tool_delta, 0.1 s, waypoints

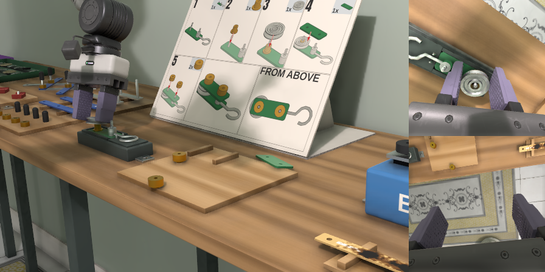R -85 -15 576, 28 92 29, 69 3 -73, 94. L -206 235 977, -17 93 -32, -88 0 48, 40. Camera 291, -1 28 96, 100 4 0

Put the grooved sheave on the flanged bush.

R500500500 L500500500500496501461
